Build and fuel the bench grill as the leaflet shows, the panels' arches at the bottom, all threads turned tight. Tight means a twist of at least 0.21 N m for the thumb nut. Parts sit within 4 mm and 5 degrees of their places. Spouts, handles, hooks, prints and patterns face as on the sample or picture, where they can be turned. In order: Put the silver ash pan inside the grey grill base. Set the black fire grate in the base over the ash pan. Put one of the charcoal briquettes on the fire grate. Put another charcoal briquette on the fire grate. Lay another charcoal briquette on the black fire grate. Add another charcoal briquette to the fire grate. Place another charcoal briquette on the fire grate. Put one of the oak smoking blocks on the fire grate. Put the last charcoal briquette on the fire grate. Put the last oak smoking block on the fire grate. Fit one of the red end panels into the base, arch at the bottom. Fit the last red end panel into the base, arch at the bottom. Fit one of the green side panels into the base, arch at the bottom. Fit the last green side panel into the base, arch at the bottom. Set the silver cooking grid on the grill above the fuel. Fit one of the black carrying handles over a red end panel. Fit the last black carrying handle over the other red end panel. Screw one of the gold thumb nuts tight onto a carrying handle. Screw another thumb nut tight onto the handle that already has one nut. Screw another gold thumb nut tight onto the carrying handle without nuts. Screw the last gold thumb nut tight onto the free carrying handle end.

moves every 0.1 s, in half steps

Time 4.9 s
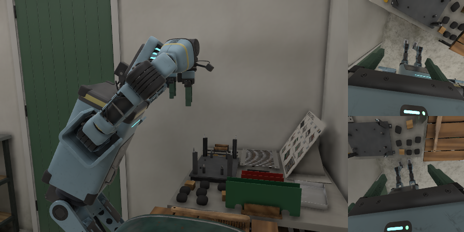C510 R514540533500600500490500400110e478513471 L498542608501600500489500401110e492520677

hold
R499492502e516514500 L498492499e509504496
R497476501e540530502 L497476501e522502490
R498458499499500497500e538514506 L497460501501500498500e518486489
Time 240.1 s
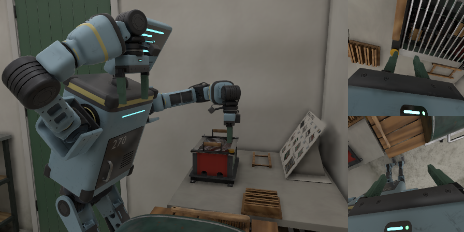C510 R470528458500600500458500409110e416510418 L562586563501600500523500597042e539540634

L497476609500444500500
L497482609500442500500
L496488608502440501500
L496488611502440501500
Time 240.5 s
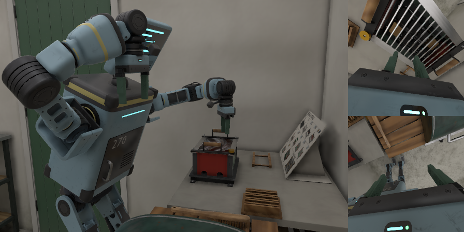C510 R470527459500600500458500409110e416510418 L561583586501600500479500598042e529541653

L496490611500440500500
L496490611500440500500
L498492612502440501500
L497492609502442501500
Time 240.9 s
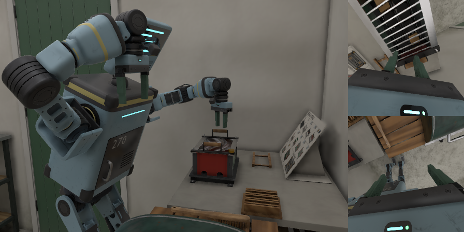C510 R470527459501600499458500409110e416510418 L560581610501600500439501579042e516545668

L497492609500442500500
L498494605500444500500
L497498593502450501500
L496514579502458501500
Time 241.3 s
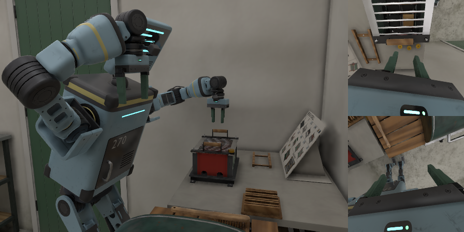C510 R470527459501600499458500409110e416510418 L560580632501600500413501550042e503548677

L498544564500466500500
L499574550500474500500
L500594537502482501500
Re498500499 L500604523500488500494e476516509
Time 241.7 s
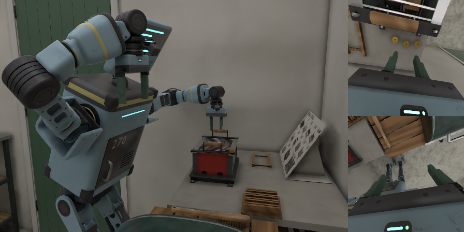C510 R470527459501600499458500409110e416510418 L560597641500600500406500533042e495551681

L499608513501492498500
L499606509501494498503
L499602506
L501584503
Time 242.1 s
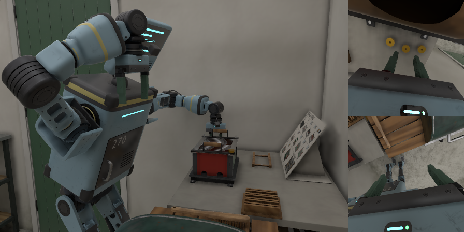C510 R470527459500600499458500409110e416510418 L560619643500600500405500530041e493553682

L499560502
L500536500
L500516500
hold
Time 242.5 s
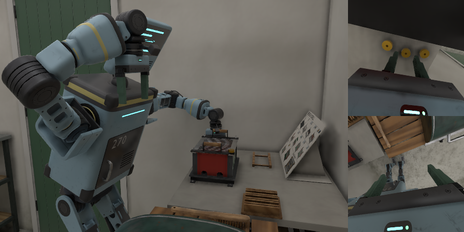C510 R470527459500600499458500409110e416510418 L560626643501600500405501530041e494553682

L500500500
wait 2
L500508500
L500518500
L500528500
L500532500
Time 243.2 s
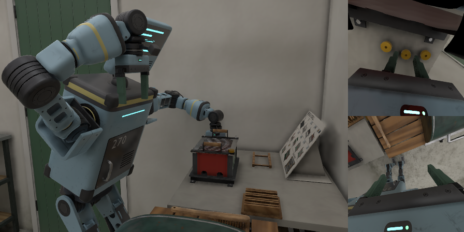C510 R470527459500600499458500409110e416510418 L560629643501600500405501530041e495553681

L500526500
L500518500500498500500
hold
hold
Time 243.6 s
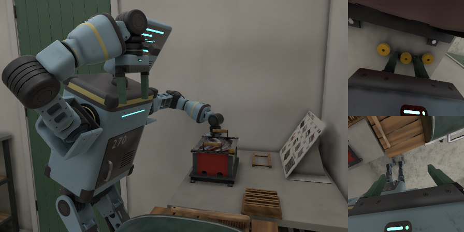C510 R470527459500600499458500409110e416510418 L560634643500600500404501529041e497553681

hold
L500500500500500500460
hold
hold
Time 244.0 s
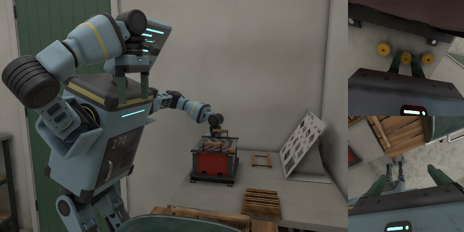C510 R470527459500600499458500409110e416510418 L560634643501600500404501529027e497553681

hold
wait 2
L500490500
L500476500
L500454500
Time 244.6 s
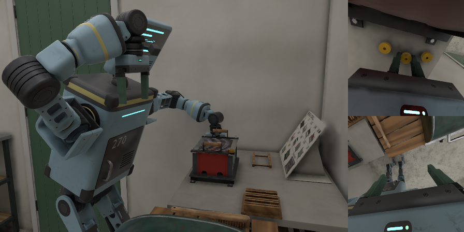C510 R470527459500600499458500409110e416510418 L560630643501600500404501529027e496553681

L500434500
L498412499e484502504
Re496496502 L499398497500498500500e487504506
L499394495500496500500e495502501
